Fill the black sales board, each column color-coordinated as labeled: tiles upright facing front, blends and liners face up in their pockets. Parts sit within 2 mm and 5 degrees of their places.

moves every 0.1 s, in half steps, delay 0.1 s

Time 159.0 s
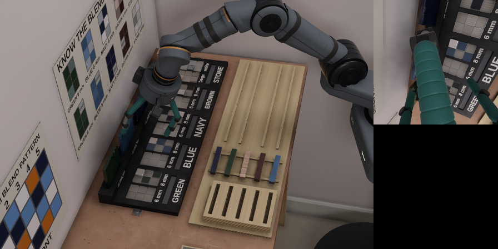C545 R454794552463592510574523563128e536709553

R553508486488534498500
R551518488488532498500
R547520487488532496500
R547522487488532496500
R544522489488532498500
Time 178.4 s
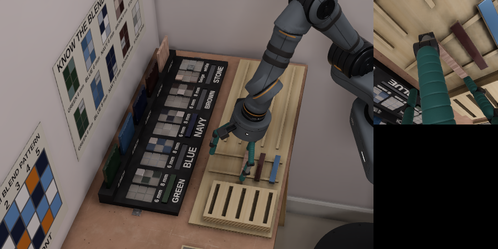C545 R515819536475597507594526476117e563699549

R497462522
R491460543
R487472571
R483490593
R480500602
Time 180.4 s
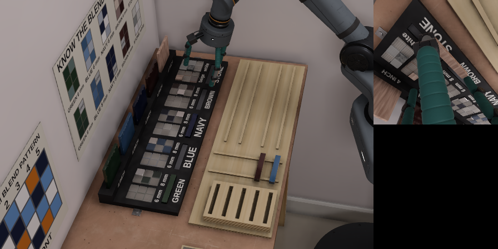C545 R497811630476597506594525475117e559710601

R492522535e496530524
R496520514
R499512504
hold
hold
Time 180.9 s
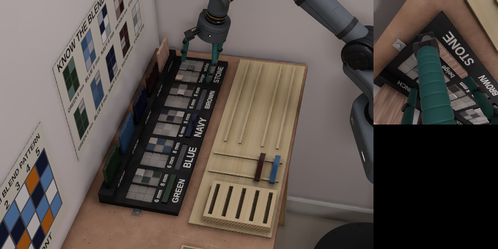C545 R495816639475597507593525475117e557717607

hold
hold
R496502499
R494506499
R492508501
R494506501
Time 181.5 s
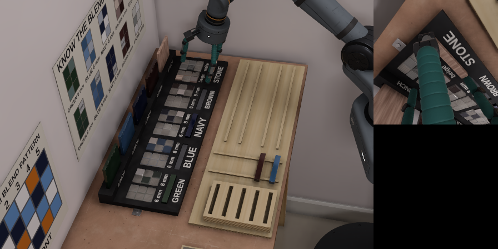C545 R494817639475597507593525475117e557717607

R498506502
R500508500
R500508500
R500508500
R500506500
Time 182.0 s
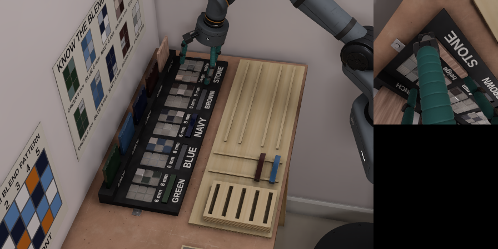C545 R494819639475597507593526475117e555719607

hold
hold
R500502500500500502510
R500502500500500502506
hold
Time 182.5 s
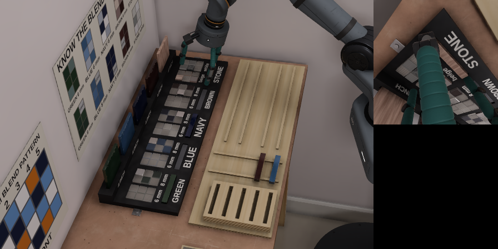C545 R494819639475596507593526475120e555719607

hold
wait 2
R500486500
R501470496
R505458481
R513454459500500498505
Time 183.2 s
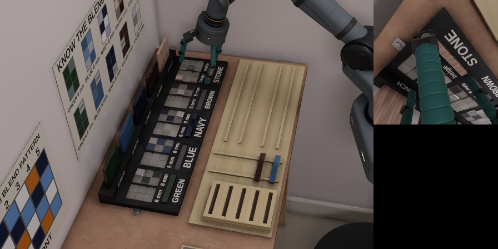C545 R494817639475596507593526475123e556717607

R521468430
R527488405
R529496395
R529498395
R531500396498500500500
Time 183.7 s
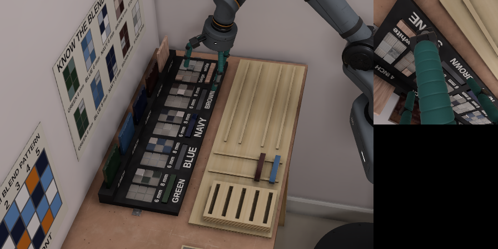C545 R499810619475596508593526475128e563705594

R531500394
R531498394
R529498395e518482450
R531500396e516484450
R533500396e512482447
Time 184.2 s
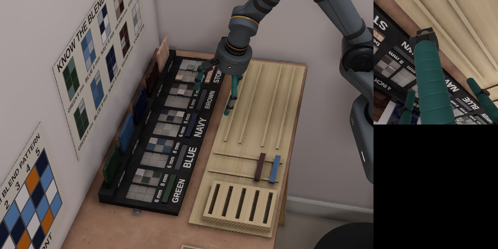C545 R508809590474596507593527474128e568696579

R529498395e510486449
R529500395500502498500
R531500396
R531500396
R531500396
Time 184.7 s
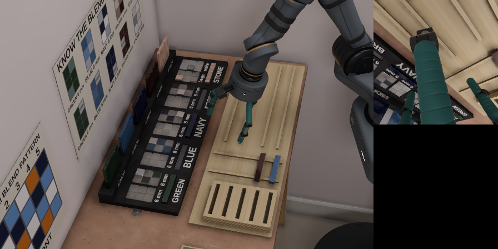C545 R516809561474596508593527474128e572692564

R528502401
R524504415498500500500
R519510432e499510467
R513516457e494516477
R507518481
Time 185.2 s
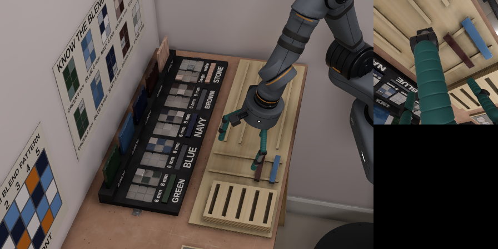C545 R523810536474596508593527473128e572693552

R503512494
R500506498
hold
hold
hold
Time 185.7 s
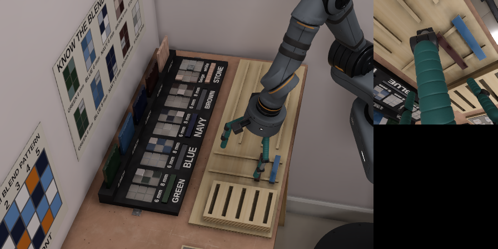C545 R524812533475597507593526473128e571694550

hold
R502510498
R507522497
R504526499
R502524500500502500500
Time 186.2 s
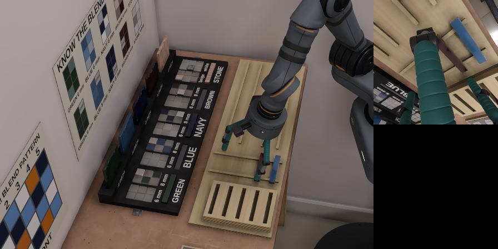C545 R525815533475597507593526473128e570695549

R502518498
R502510498
hold
hold
hold
R500500500500500500486
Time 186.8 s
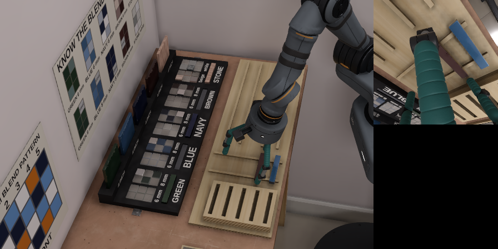C545 R525819533475597507593526473128e570698548

hold
hold
hold
hold
hold
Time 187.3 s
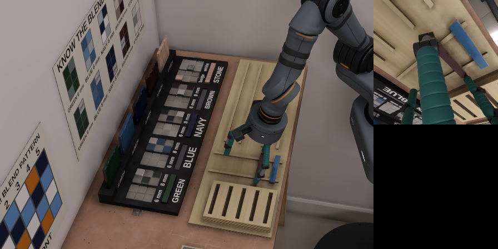C545 R526819533475597507593526472117e570698548

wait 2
R500488502e509496507
R497474506e521488520
R489462520e520484529
R477458541
R465474567
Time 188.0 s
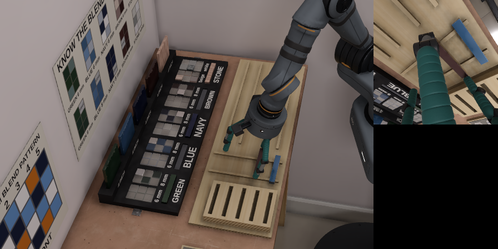C545 R525813535475596507592526473117e573696552

R454492586
R450498595500500500500
R450500597
R448500597
R448500595502498500500
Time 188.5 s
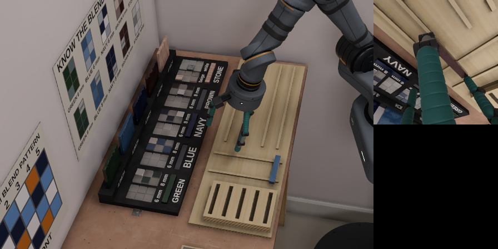C545 R512810558475597507593525473117e569696564

R450500597
R450502597
R450502597
R448500597
R448500597
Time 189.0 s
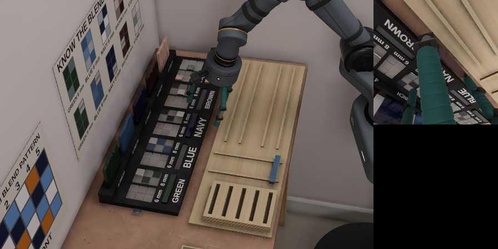C545 R498810585476597507593525473117e561701577

R451502591
R459510579500500502500
R468518560
R481522533
R492520513
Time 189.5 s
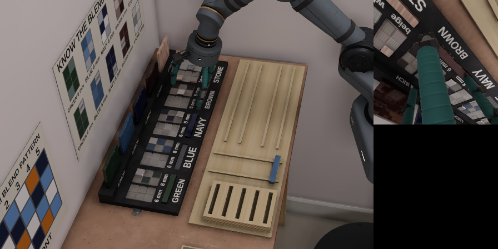C545 R487813608476597506593525473117e552710589

R498512500
R500504498
hold
hold
hold
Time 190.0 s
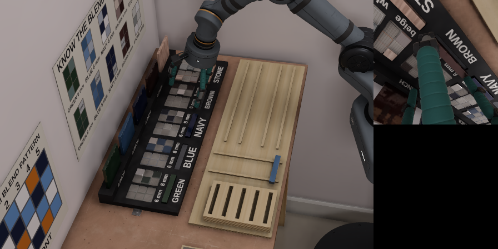C545 R485816609475597507593526474117e551712590

R500502500
R502506498502498502500
R502510498
R500508500
R500508500
R500510500
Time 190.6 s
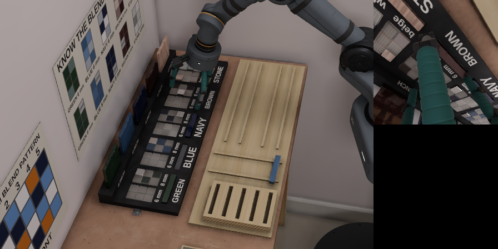C545 R486817609474596507593527475117e551712590

R500508500
R500506500
R500504500
hold
hold
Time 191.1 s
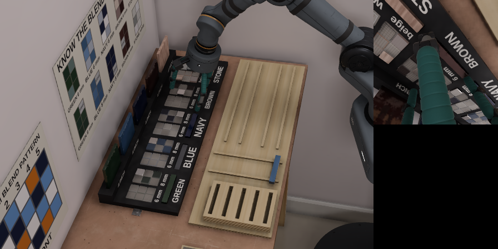C545 R486819609474596507593527475117e550713590

R500500500500500500506
hold
hold
hold
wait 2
R500488500
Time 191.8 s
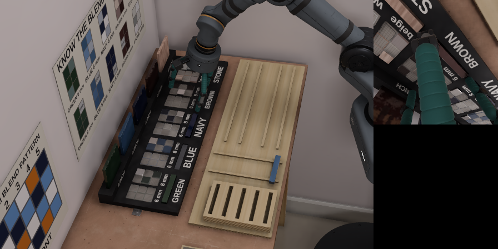C545 R486819609474596507593527475123e550713590

R502474498
R510460485e526478490
R519454469500500500505
R535466443
R549486423
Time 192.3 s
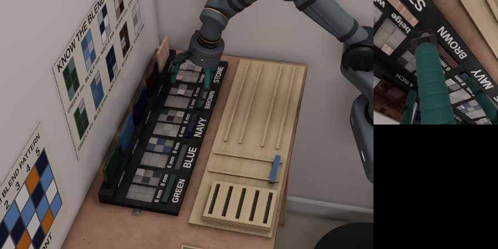C545 R489810604473596508593528475126e555708588

R554496413
R555498411
R555500411498502498500
R555500411
R554500413
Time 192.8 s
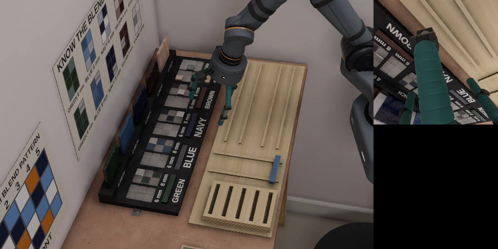C545 R504809580473596508592528474128e565698576

R554500413
R555500411
R555500411
R554500413
R556500414e526496466
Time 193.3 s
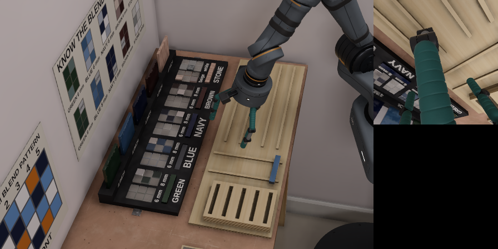C545 R519809556474596508592527474128e573693564

R554502413498502498500e522500463
R554502415e518502462
R544506428e510504465
R533512445e507510471
R522516465e501514478
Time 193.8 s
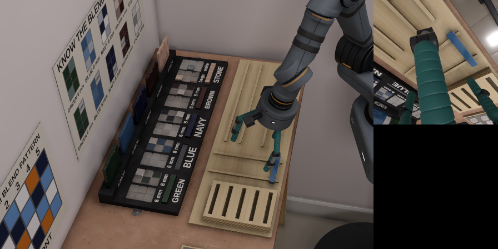C545 R533809534474596508592527473128e580693554

R513518484e496514485
R505512493498500498500e497508493
R500504498e498502500
Re500500502
hold
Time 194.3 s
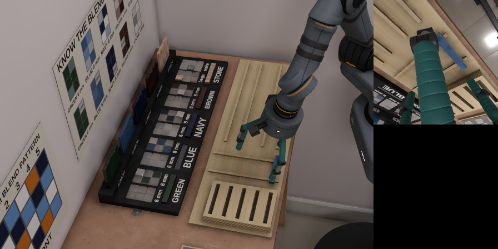C545 R535812531475597507593526472128e580695551

R500500500
R500502500
R502512498
R504522499
R504526499500502500500
R502524498
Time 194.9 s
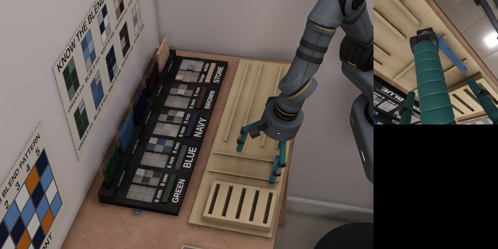C545 R535815531475597507593526472128e579696550

R502518498
R502510500
R500504500
hold
hold
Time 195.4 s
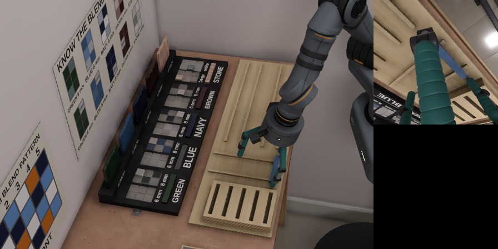C545 R536819530475597508592526472128e580700548

R500500500500500500486
hold
hold
hold
hold
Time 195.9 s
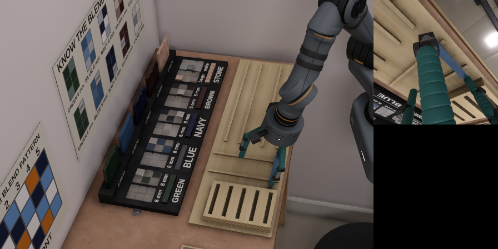C545 R536819530475597508592526472117e580700548

hold
hold
R500500502500500500507
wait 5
R500488500
R496474499
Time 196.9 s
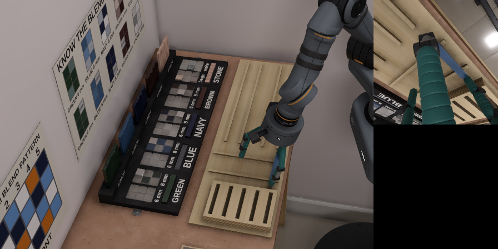C545 R536819531475597508592526472117e580700548

R481462505
R460460510
R430474517
R409490524
R401500525502498502500
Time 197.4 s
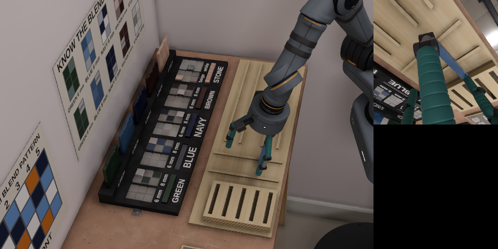C545 R525810533476597507593525472117e577697552

R399500526
R401500527502498502500
R401500527500498502500
R398502528
R399502526499498504500e442538509
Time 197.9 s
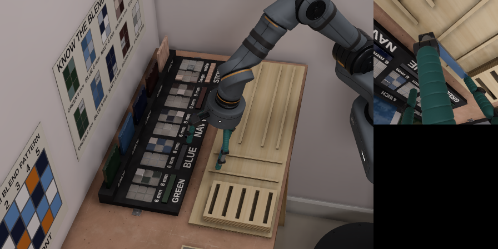C545 R497810541477597507593524473117e559702554

R399502526
R405502527502498502500
R418510521502498502500
R439518517
R466522509
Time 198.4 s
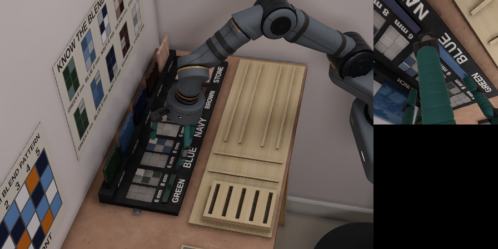C545 R472812547477597506594524475117e542713555

R485520504
R496512499
hold
hold
hold
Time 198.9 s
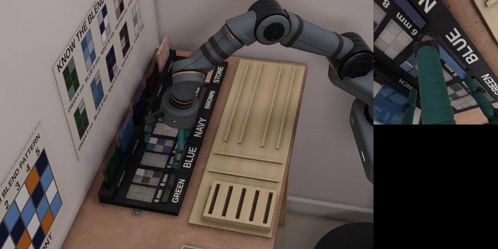C545 R469816548475597507593526475117e538717555

R500502500
R502504498500500502500
R505506497
R504508499500500502500
R502510498500500502500
R500510498
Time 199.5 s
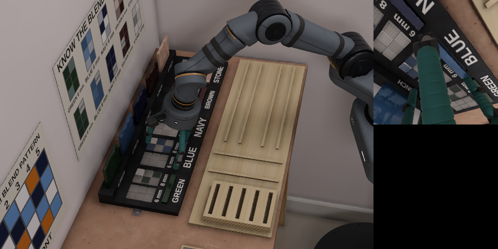C545 R470817548474596507593527475117e539717555

R500508500
R500506502
R500506500
R500504500
hold
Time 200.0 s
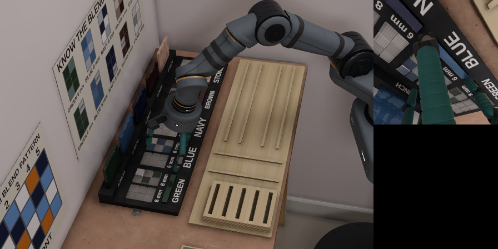C545 R470819548473596507593527475117e538718555

hold
R500502500500500500510
R500502500500500500506
R500500500
hold
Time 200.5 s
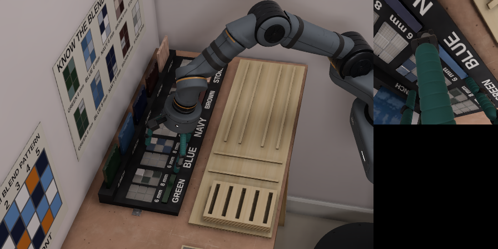C545 R470820547473596507593527475123e538718555

hold
hold
R504490501
R508476499
R513458496
R519444493500500500505
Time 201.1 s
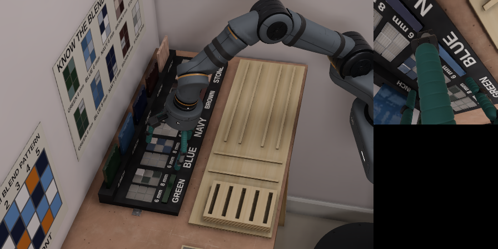C545 R471816547473596507593528475123e540716555

R536434490
R553432486
R570442483
R578456478
R582466479
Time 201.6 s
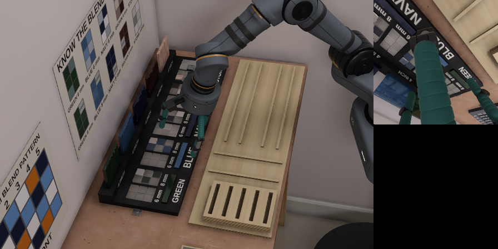C545 R485799544472596507593528475128e553704556

R582470479
R572476481
R557482485
R540488488
R526492492
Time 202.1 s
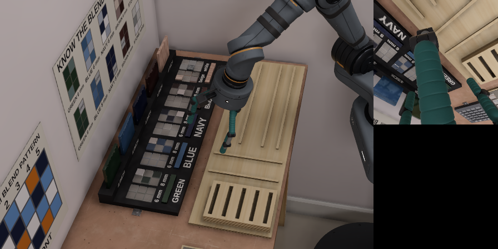C545 R504792539472596507593528475128e570694557

hold
R502500498
hold
hold
hold
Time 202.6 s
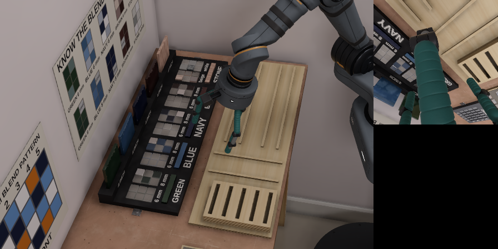C545 R506791538473596507593527475128e572693557

hold
hold
hold
hold
hold
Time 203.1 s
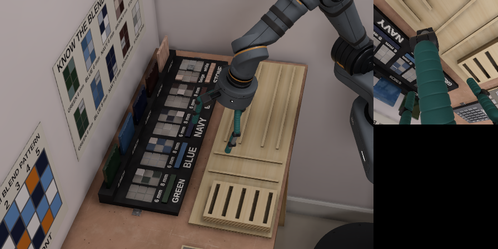C545 R506791538473596507593527475128e572693557

hold
hold
hold
hold
hold
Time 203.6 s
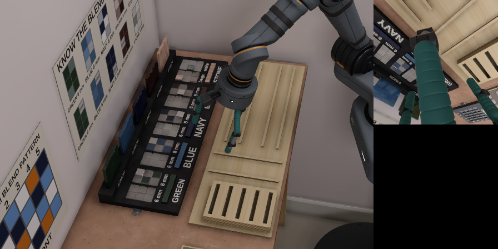C545 R506791538473596507593527475128e572693557

done
